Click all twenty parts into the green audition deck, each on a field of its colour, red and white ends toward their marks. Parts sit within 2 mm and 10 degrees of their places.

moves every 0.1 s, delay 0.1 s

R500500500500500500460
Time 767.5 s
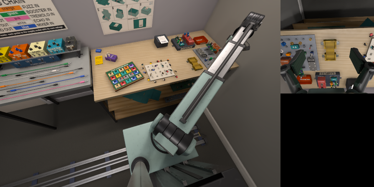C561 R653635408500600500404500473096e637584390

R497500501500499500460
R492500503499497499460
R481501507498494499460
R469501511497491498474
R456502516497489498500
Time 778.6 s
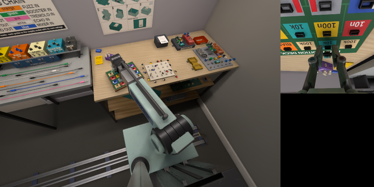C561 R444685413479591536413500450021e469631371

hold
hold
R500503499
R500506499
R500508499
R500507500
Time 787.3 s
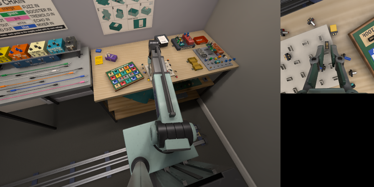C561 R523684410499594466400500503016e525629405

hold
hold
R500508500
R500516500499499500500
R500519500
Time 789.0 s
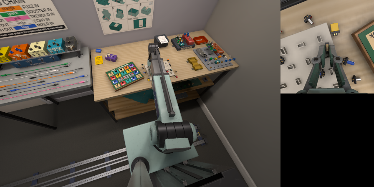C561 R523691410499594465400500502009e525635405

R499479500500505500500
R496474499500509500500
R492475499500515500500
R486481498500520500500
R481489497500523500500
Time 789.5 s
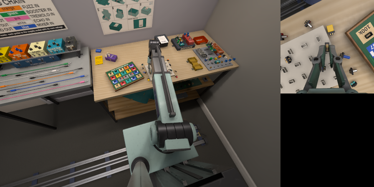C561 R521681410494594466402500517009e526627404

R476495496500525500500
R473499496500525500500
R472500496500525500500
R472500496500525501500
R472500495499525501500
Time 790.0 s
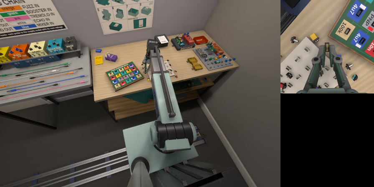C561 R510680409483594470414501551009e522626400

R472501495500525501500
R473502495500525500500
R476504496500525500500
R481507497500524500500
R486508498500520501500
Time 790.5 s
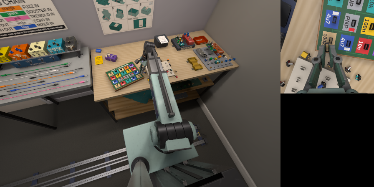C561 R499682407473594478438501579009e518627394

R491506498500515501500
R495503499500509500500
R498501500500504500500
R500501500
hold
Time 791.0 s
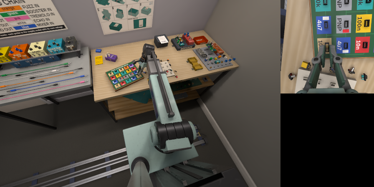C561 R497683406470594482450500586009e517629391

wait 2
R501503500
R501506500
R501508500
R501509500
R500510500
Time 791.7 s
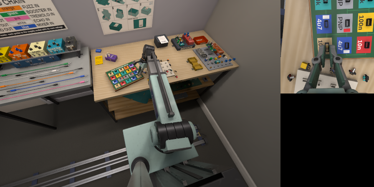C561 R497686406470594482450500586009e518631391

R500510500
R500508500
R500506500
R500502500
R500497500
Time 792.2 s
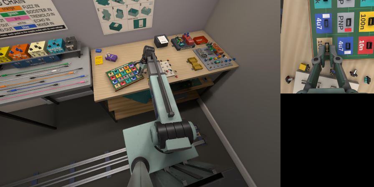C561 R497687406469594482450500586009e518632392

R500496500
hold
hold
hold
hold
R501499500500500500510
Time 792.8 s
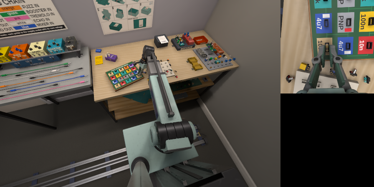C561 R497686406470594482450500586009e517631391

R501500500500500500508
hold
R500500500
R501495501
R502490501500501501500
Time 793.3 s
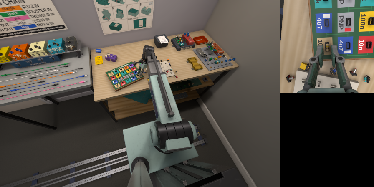C561 R497686406470594482449500586017e518631391

R505488503500503503500
R508489504499506506500
R512493506499510510500
R516497508498513514500
R521500512498515516500
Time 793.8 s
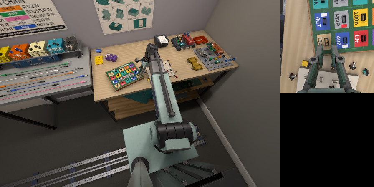C561 R501682408459590485459497591017e526629392

R526501515498516517511
R528502516498517517500
R529502516498517517500
R529502516498516517500
R529502516498516517500
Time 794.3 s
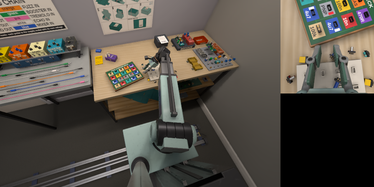C561 R513683415436576495483492598028e547637393

R529502516498516517500
R529503516498516517500
R528503516498517517500
R527503515498517516500
R523503513498516516500
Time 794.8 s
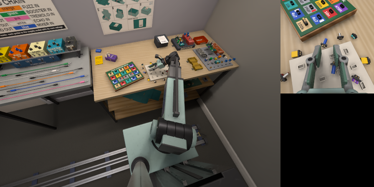C561 R525684421419558511509494599028e564646391

R519503510498515516500
R514502507499513513500
R510501505499510510500
R505500502499506506500
hold
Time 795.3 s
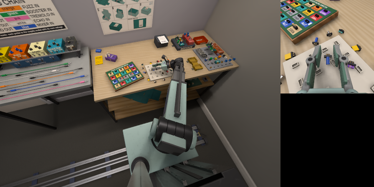C561 R531685425413543524527500596028e572654388

hold
hold
R499509500
R498516500501499500500
R498519500
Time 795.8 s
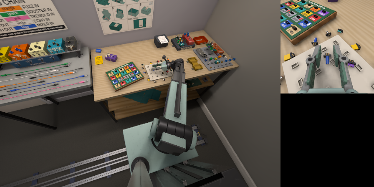C561 R530687424413542525527500596028e572656387

R499516500
R500510499
hold
hold
hold
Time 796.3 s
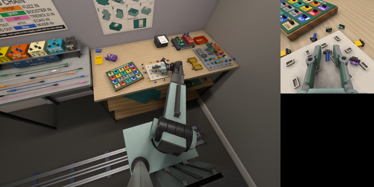C561 R530691424413542524527499596028e572660387

R500501500500500500472
hold
hold
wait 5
R500495500
R500489500499501499500
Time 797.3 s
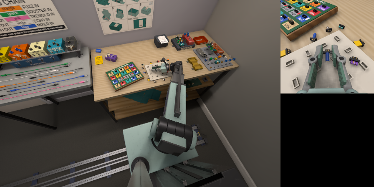C561 R530691424413542525527499596021e572660387

R499481500497502497500
R496478499495503494500
R492480499492505489500
R488486498489507485500
R483491497487508483500
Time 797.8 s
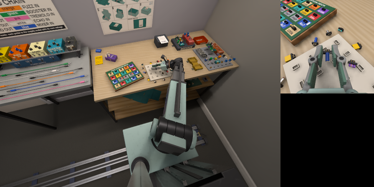C561 R529684424418551525531503595021e567648386

R479495497486509483500
R477497496486509483500
R476498496487509482500
R476498496487509482500
R476498497486508482500
